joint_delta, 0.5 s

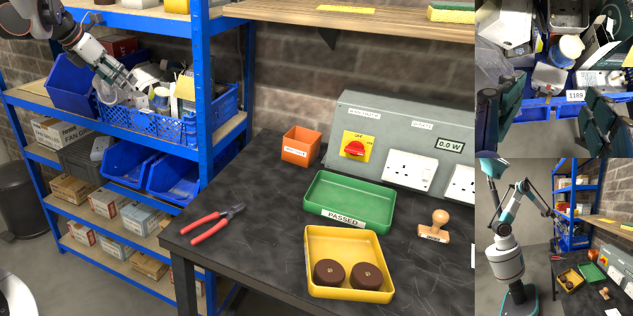R joints -37 39 135 -31 68 59, 689 340 170, 58 -17 -79, -27 -96 0, 76. Torso joints 197. Camera 28 -362 493, 75 38 -54, 46 -89 2

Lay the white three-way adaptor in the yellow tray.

R530587527489470483500
